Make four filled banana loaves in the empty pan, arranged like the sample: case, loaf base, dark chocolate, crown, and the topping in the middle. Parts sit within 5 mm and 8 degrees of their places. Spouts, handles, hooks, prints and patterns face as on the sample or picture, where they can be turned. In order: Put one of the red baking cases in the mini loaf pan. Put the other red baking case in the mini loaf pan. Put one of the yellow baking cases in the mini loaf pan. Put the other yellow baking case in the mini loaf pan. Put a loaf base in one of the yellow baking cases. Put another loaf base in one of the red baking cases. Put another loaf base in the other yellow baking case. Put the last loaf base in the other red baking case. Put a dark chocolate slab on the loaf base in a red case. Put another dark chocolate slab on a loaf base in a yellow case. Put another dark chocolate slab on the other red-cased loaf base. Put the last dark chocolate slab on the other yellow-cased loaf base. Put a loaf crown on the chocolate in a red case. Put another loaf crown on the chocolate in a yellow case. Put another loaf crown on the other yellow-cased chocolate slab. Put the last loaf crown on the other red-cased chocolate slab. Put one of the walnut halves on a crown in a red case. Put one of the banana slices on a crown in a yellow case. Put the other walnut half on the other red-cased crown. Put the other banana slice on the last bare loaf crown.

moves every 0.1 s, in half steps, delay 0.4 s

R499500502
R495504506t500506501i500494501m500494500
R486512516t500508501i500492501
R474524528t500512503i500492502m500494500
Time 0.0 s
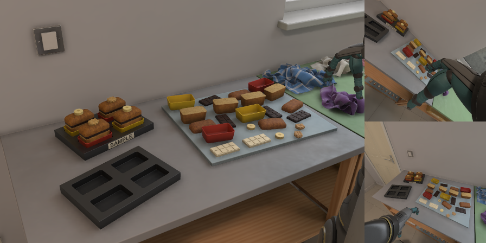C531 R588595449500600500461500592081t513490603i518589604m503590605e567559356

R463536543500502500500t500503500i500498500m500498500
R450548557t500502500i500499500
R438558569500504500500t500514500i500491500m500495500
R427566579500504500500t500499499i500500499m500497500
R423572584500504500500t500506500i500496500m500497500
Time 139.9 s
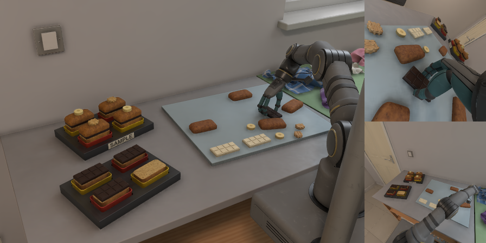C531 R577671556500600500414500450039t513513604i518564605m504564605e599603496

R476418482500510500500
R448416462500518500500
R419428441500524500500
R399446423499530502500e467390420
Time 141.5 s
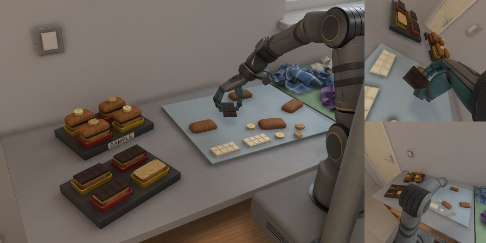C531 R530650519500600500400500505039t513513604i518564605m504565605e587565459

R403498400499544502500
R407498404499540502500
R410496404498536503500
R409498401501536503500
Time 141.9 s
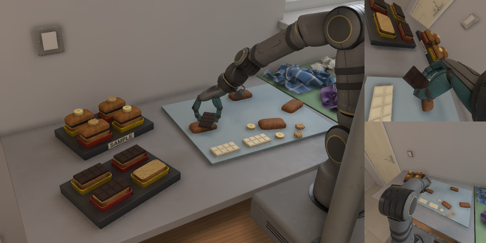C531 R515650505501600500404501529039t513513604i518564605m504565605e585562451

R406500394501536503500
R406504394502534501500
R408510398501530503500
R420520409501524503500
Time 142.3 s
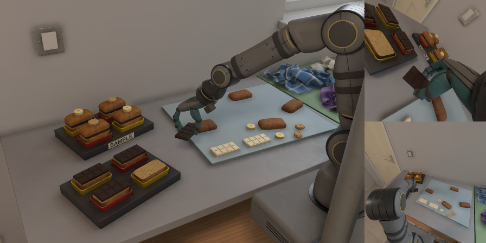C531 R498651487501600499414501552039t513513604i518564605m504565605e579562443

R435530427501516503500
R457536451
R476536473500504500500
R490524490
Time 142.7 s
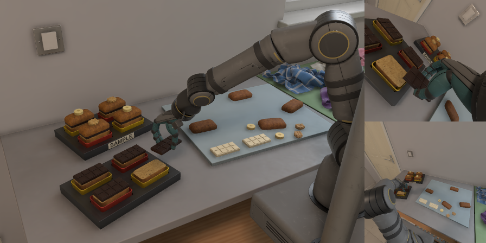C531 R483652470501600500425501567039t513513604i518564605m504565605e568566436

R497512496
hold
hold
hold
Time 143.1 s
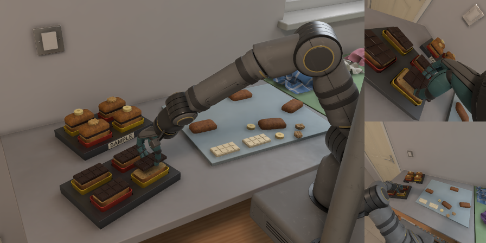C531 R475657462500600500429500571039t513513604i518564605m504565605e561569433

hold
hold
R503498504
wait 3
R503508502502502501500
R503516502t501504500
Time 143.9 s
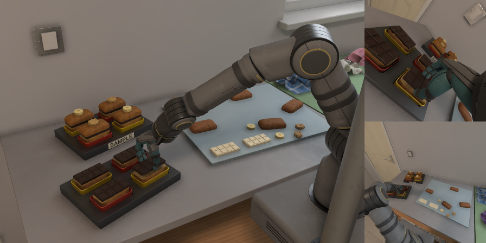C531 R475658461500600500429500571039t513513604i518564605m504564605e561569432

R503518502502502501500t500501500i500499500m500499500
R502512501t500499500i500501500m500501500
Rt500499500i500502500m500502500
Rt500498500i500502500m500503500
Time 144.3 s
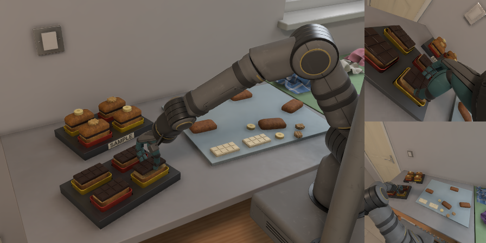C531 R476659462500600501429500571039t513513604i518564605m504565605e561569432

Rt500498500i500503500m500503500
Rt500495500i500505500m500505500
Rt500497500
hold
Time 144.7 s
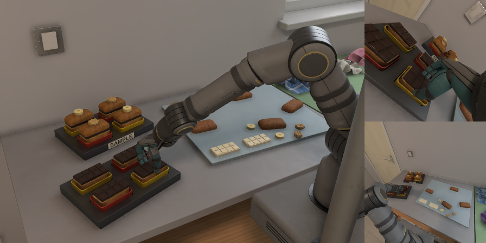C531 R476661461500600501430499571043t513511604i518566606m504567606e560570431

R502496501
R502484501
R503466504t500498500i500502500m500502500
R508442511t500496500i500504500m500504500
R515424522t500496500
